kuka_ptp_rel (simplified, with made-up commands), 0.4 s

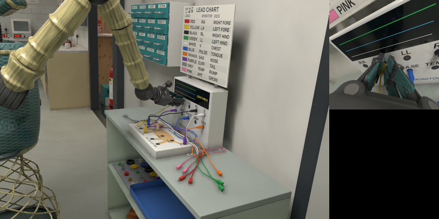R joints 146 20 2 123 160 -44 31, 822 -263 942, 92 20 -33, -5 -79 -61, 11. Torso joints 494. Base. Camera 55 -1498 1328, 47 84 -29, 88 -48 4

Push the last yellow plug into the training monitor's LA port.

PTP_REL {A1 -1.81, A2 -6.10, A3 -2.21, A4 1.25, A5 3.71, A6 -9.26, A7 3.29}
GRIP(0.0)
SET_base({forward 0.0, left 0.0, turn_left 0.05})
